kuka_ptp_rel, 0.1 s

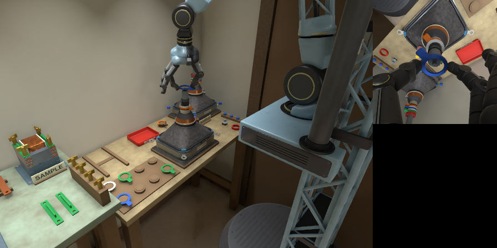R joints 6 8 34 128 -15 44 -16, 501 180 311, 9 -7 -99, 59 81 0, 46, tips 0 -36 176, 30 94 176, 0 33 178, -30 97 176. Torso joints 478. Camera -208 834 646, 64 -60 -48, -69 -73 -1

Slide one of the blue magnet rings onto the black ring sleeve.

PTP_REL {A1 -0.65, A2 1.18, A3 -0.46, A4 0.63, A5 -1.61, A6 -1.49, A7 1.37}
GRIP(31.0)
